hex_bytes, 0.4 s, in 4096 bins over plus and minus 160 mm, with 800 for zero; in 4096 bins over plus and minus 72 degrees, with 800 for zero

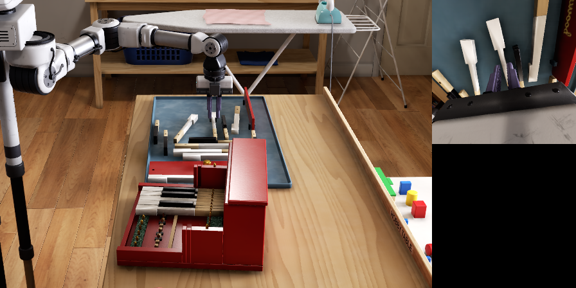R 4 796 2032, 0 100 -1, 100 0 4, 14. Base. Camera 843, 1 40 91, 100 -1 0

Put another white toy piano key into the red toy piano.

8058008E980480E800DF6800800800
